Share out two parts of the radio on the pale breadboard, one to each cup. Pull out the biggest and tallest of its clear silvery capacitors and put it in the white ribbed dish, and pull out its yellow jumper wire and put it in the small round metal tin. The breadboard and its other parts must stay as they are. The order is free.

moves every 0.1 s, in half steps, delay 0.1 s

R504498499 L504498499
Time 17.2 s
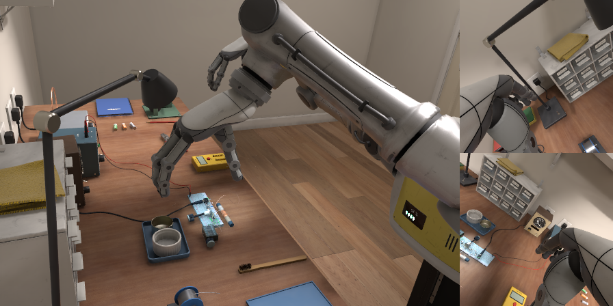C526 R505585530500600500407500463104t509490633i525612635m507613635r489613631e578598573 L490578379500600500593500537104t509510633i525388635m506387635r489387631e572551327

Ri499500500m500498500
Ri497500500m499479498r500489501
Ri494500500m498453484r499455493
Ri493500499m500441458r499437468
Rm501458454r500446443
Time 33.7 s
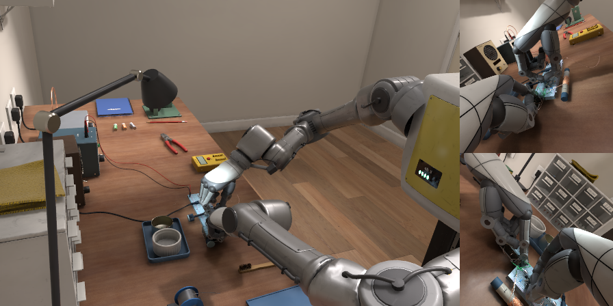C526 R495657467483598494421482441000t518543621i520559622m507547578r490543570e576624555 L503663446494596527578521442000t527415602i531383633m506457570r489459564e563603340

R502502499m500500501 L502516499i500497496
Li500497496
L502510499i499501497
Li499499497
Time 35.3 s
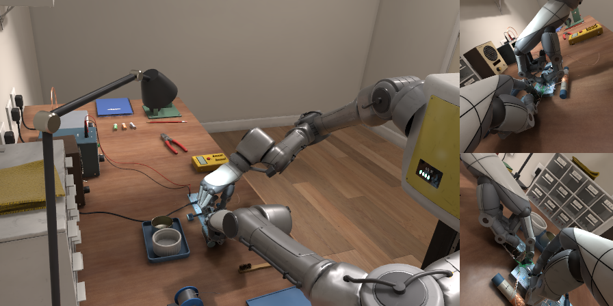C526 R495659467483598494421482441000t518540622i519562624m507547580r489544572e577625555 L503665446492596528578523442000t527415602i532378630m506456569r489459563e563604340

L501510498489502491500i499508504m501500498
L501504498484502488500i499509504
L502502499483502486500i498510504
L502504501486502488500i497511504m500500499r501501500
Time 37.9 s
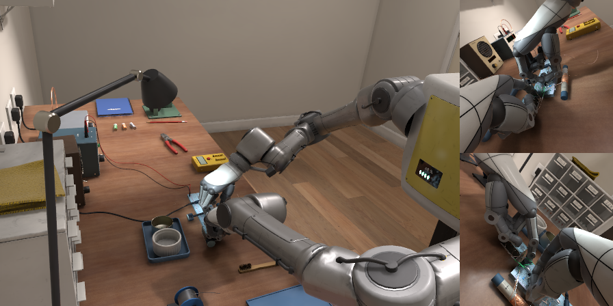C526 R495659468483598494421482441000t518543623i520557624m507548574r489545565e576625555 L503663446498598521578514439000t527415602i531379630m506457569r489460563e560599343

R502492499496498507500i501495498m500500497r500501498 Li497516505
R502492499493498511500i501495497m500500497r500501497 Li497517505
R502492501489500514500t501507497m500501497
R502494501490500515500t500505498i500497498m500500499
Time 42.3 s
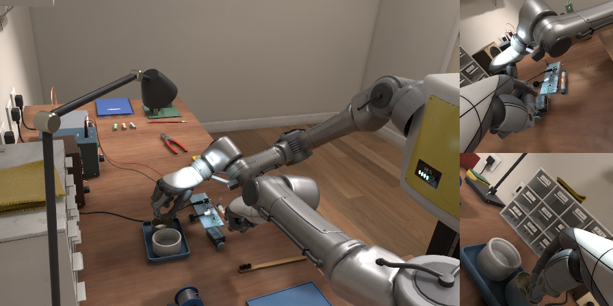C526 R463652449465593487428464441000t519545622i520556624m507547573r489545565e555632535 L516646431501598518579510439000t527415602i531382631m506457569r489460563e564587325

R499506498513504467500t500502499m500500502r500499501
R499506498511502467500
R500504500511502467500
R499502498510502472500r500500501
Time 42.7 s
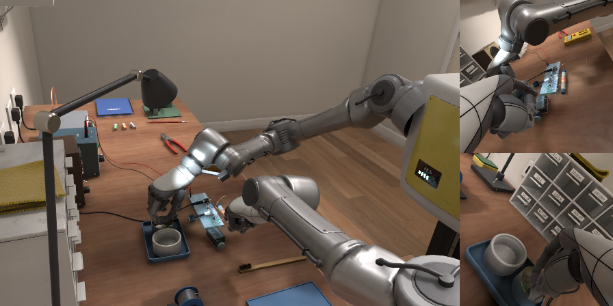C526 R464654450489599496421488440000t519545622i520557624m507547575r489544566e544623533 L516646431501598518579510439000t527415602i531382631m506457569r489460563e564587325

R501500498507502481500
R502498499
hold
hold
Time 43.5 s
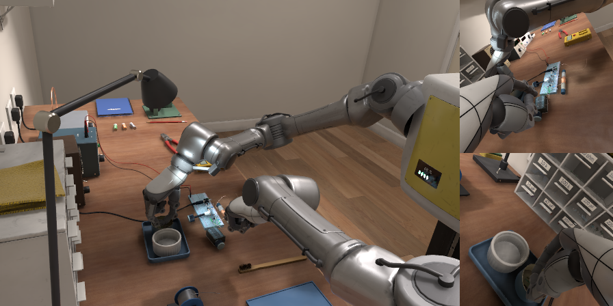C526 R464655450500600500419500441000t519545622i520557624m507547575r489544567e541621531 L516646431501598518579510439000t527415602i531382631m506457569r489460563e564587325

Rt499492500i499507500m500500502
Ri499506500m500500502r500500503
Rm500500502
Rm500500502
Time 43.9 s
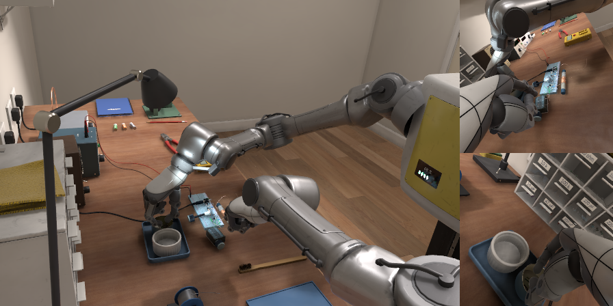C526 R464655450500600500419500441002t517537622i519564624m507547578r489543571e541621531 L516646431501598518579510439000t527415602i531382631m506457569r489460563e564587325

Rm500500502
hold
hold
hold
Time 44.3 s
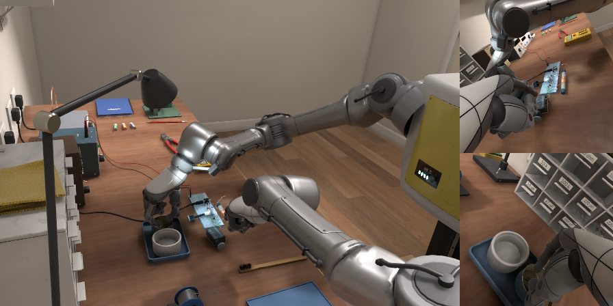C526 R464655450500600500419500441003t517537622i519565624m507547580r489544572e541621531 L516646431501598518579510439000t527415602i531382631m506457569r489460563e564587325

hold
R502496499
R502490499
R502482499
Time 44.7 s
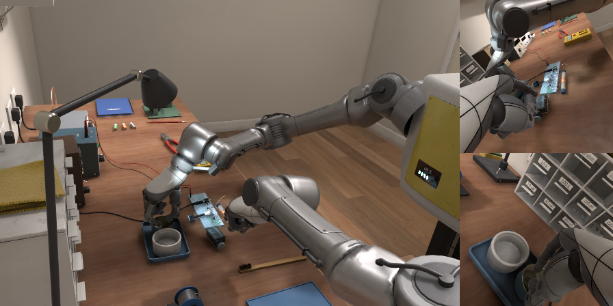C526 R464655450500600500419500441003t517537622i519565624m507547580r489544572e541621531 L516646431501598518579510439000t527415602i531382631m506457569r489460563e564587325

R502470499
R502460499
R504452499
R504446499
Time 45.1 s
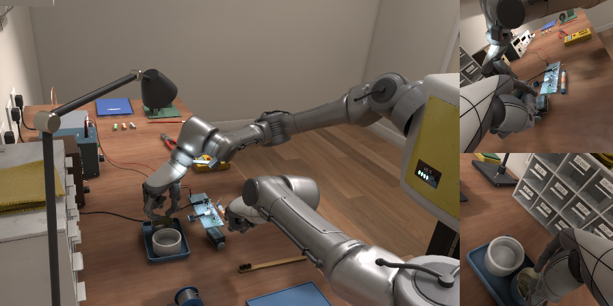C526 R464648450500600500419500441003t517537622i519565624m507547580r489544572e539617531 L516646431501598518579510439000t527415602i531382631m506457569r489460563e564587325

R502446499
R502458499
R501478498
hold
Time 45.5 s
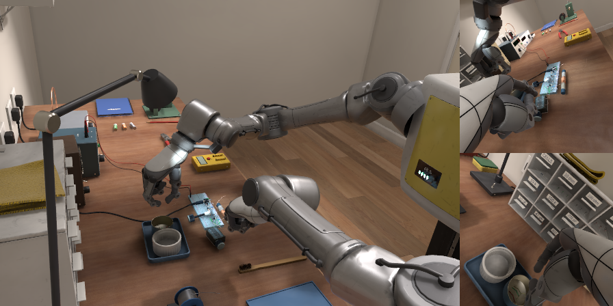C526 R464638450500600500419500441003t517537622i519565624m507547580r489544572e537613532 L516646431501598518579510439000t527415602i531382631m506457569r489460563e564587325

R504498499
hold
hold
hold
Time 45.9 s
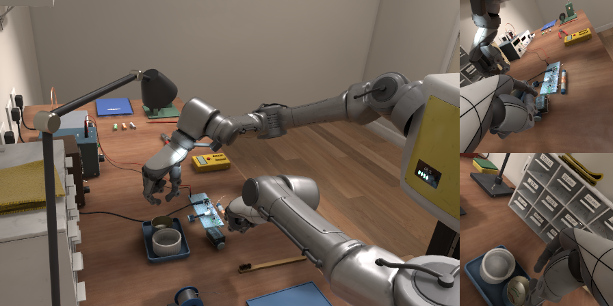C526 R464638450500600500419500441003t517537622i519565624m507547580r489544572e537613532 L516646431501598518579510439000t527415602i531382631m506457569r489460563e564587325

R502498499
hold
hold
hold
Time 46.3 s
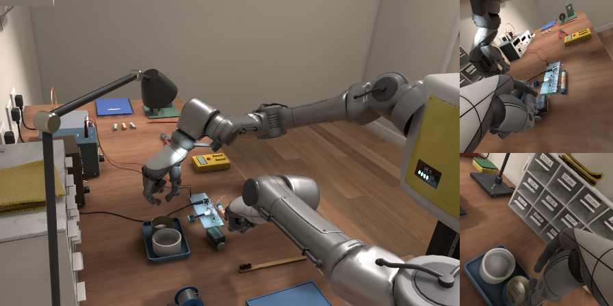C526 R464638450500600500419500441003t517537622i519565624m507547580r489544572e537613532 L516646431501598518579510439000t527415602i531382631m506457569r489460563e564587325

hold
hold
hold
hold
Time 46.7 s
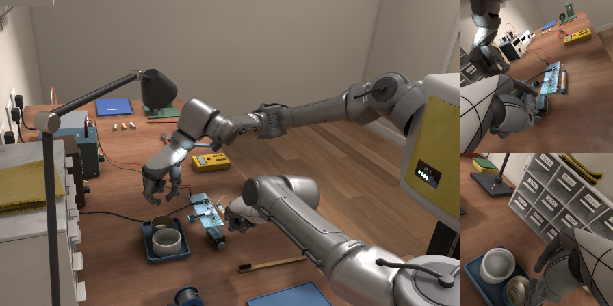C526 R464638450500600500419500441003t517537622i519565624m507547580r489544572e537613532 L516646431501598518579510439000t527415602i531382631m506457569r489460563e564587325

hold
hold
hold
hold
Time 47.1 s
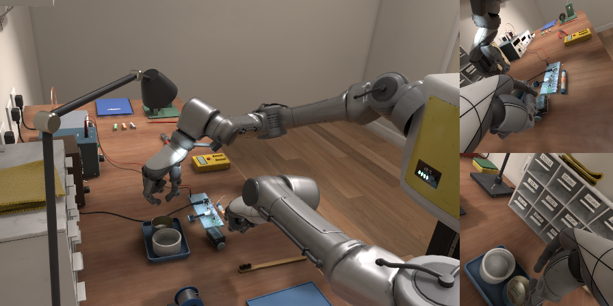C526 R464638450500600500419500441003t517537622i519565624m507547580r489544572e537613532 L516646431501598518579510439000t527415602i531382631m506457569r489460563e564587325

hold
hold
hold
hold
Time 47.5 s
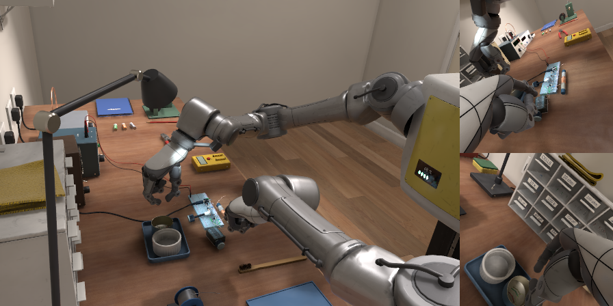C526 R464638450500600500419500441003t517537622i519565624m507547580r489544572e537613532 L516646431501598518579510439000t527415602i531382631m506457569r489460563e564587325

hold
hold
hold
hold
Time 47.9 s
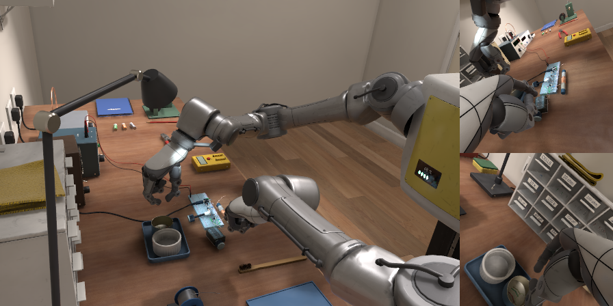C526 R464638450500600500419500441003t517537622i519565624m507547580r489544572e537613532 L516646431501598518579510439000t527415602i531382631m506457569r489460563e564587325

hold
hold
hold
hold
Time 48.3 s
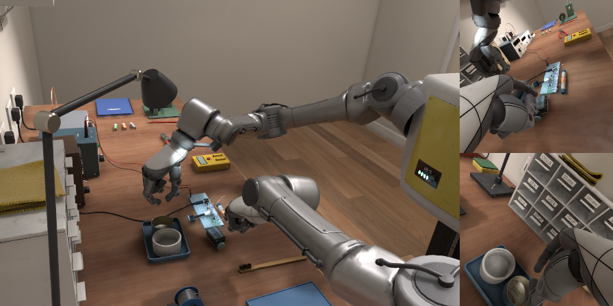C526 R464638450500600500419500441003t517537622i519565624m507547580r489544572e537613532 L516646431501598518579510439000t527415602i531382631m506457569r489460563e564587325

hold
hold
hold
R511496509500484500500
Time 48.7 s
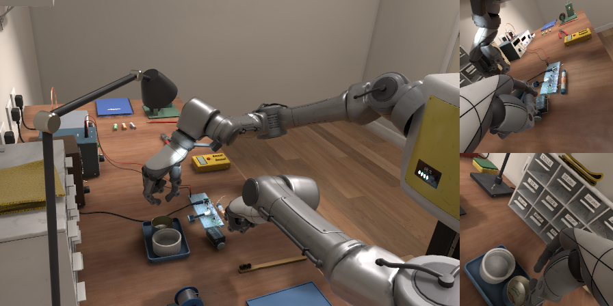C526 R464638450500600500419500441003t517537622i519565624m507547580r489544572e537613532 L516646431501598518579510439000t527415602i531382631m506457569r489460563e564587325

R521496521501470502500
R523498527501464502500
R523498527500464500500
R522498525499466498500
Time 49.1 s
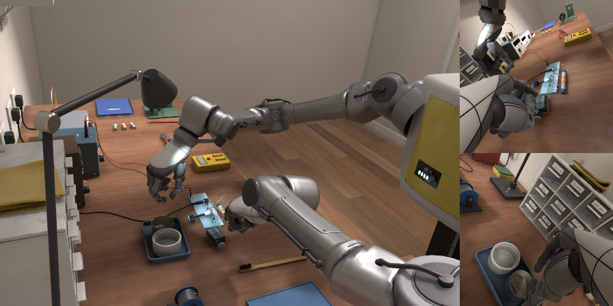C526 R468638454499600500434500425003t517537622i519565624m507547580r489544572e540608539 L516646431501598518579510439000t527415602i531382631m506457569r489460563e564587325

R522496525499466498500
R524498524500464500500
R524498524500464500500
R524498524500464500500
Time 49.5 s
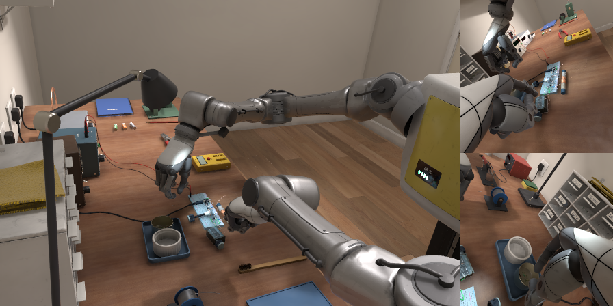C526 R472639460499600500456500410003t517537622i519565624m507547580r489544572e543603545 L516646431501598518579510439000t527415602i531382631m506457569r489460563e564587325

R524498524499464498500
R524498524499466498500
R522498525500466500500
R522498525502464499500
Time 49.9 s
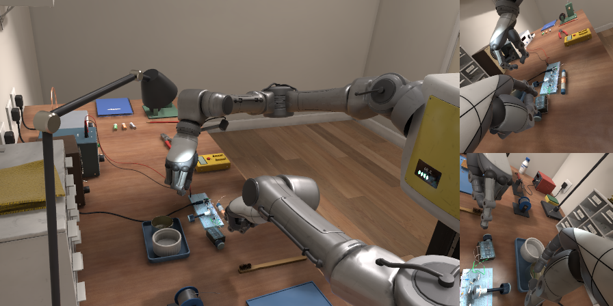C526 R477639465499600500481499402003t517537622i519565624m507547580r489544572e544600548 L516646431501598518579510439000t527415602i531382631m506457569r489460563e564587325

R524498524502464499500
R524498524500466500500
R524498524499466498500
R522498525501464498500
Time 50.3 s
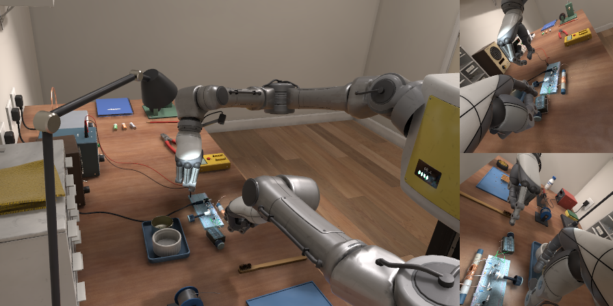C526 R482639471499600499507499400003t517537622i519565624m507547580r489544572e545598549 L516646431501598518579510439000t527415602i531382631m506457569r489460563e564587325

R522498525502464499500
R524498524502464499500
R524498524502464499500
R524498524502466499500
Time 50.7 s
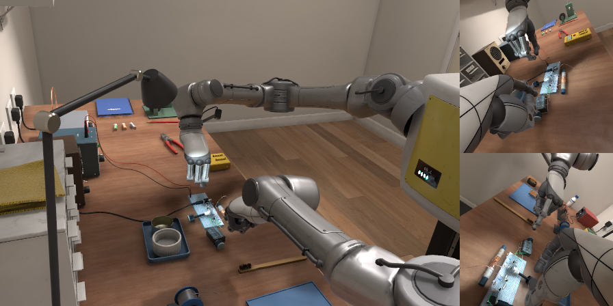C526 R486639476499600500534500406003t517537622i519565624m507547580r489544572e544597550 L516646431501598518579510439000t527415602i531382631m506457569r489460563e564587325

R524498524502466499500
R524498524500464500500
R521498523499466498500
R515498514501480498500
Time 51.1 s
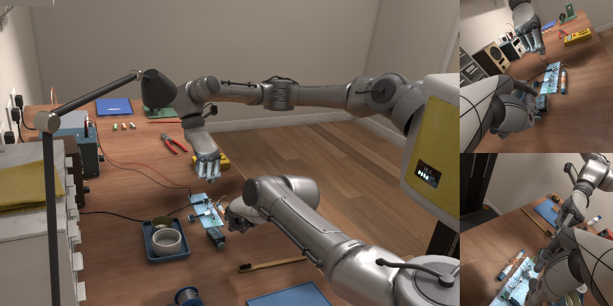C526 R491639482499600499558500418003t517537622i519565624m507547580r489544572e544596550 L516646431501598518579510439000t527415602i531382631m506457569r489460563e564587325

hold
hold
hold
R504510499i500499500 L487502512496502501500
